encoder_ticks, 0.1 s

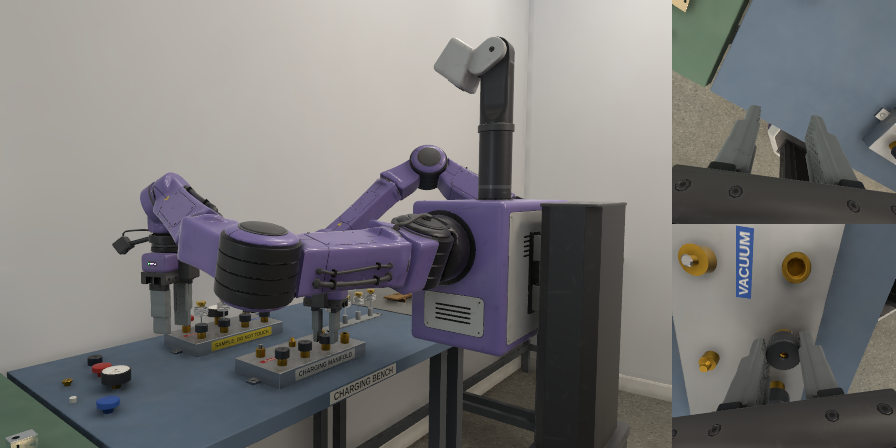R joints 127 -6 47 94 120 59 123, 435 49 65, 0 0 -100, -95 -31 0, 31. L joints 110 90 83 108 -41 -127 -93, 421 456 182, 0 -1 -100, 38 -92 1, 45. Torso joints 748. Base. Camera -340 908 405, 65 -75 -6, -76 -65 0
3490,1983,2580,3116,3414,2721,3449,31,3298,3066,2988,3278,1586,605,985,45,748,0,0,2048

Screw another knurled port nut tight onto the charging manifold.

3500,1972,2568,3115,3439,2710,3485,0,3298,3067,2987,3278,1586,605,985,45,748,0,0,2048
